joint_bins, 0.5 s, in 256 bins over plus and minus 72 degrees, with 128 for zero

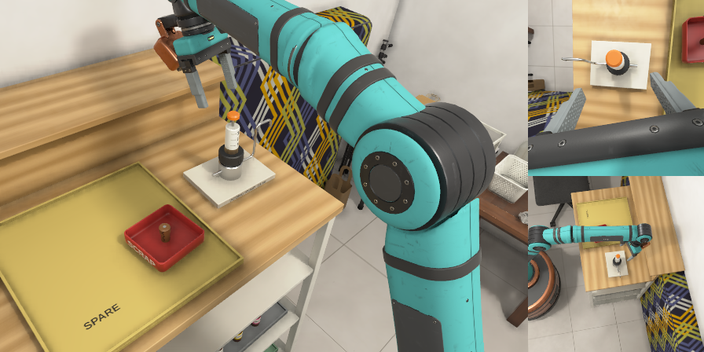R joints 23 23 67 -9 111 -24, 735 -322 1008, -38 1 -93, 2 100 0, 91. Camera 311 295 1438, 33 -68 -65, -86 -50 10

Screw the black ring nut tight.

128 128 128 128 128 128 210
